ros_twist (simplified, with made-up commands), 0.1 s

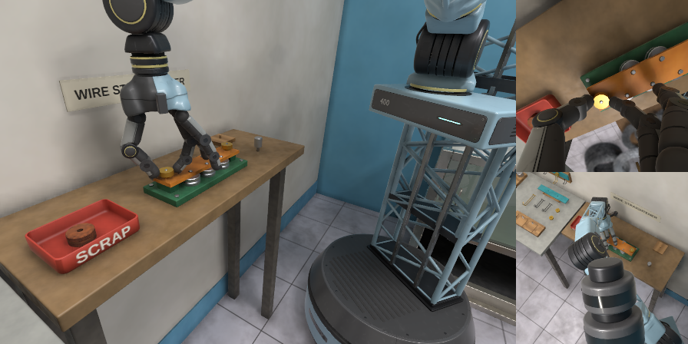R 789 49 69, -4 0 -100, -98 -17 4, 25, tips 0 -26 176, 30 94 176, 0 22 178, -30 95 176. Camera 785 585 307, -31 -85 -43, -95 32 4

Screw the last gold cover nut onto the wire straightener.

twist: {linear: {x: -0.001, y: 0.004, z: 0.007}, angular: {x: 0.01, y: 0.00, z: -1.30}}
gripper: {position: 0.011}
thumb: {thumb_x: 0.000, thumb_y: -0.045, thumb_z: 0.015}
index: {index_x: 0.000, index_y: 0.000, index_z: 0.000}
middle: {middle_x: 0.000, middle_y: 0.060, middle_z: 0.020}
ring: {ring_x: 0.000, ring_y: 0.000, ring_z: 0.000}
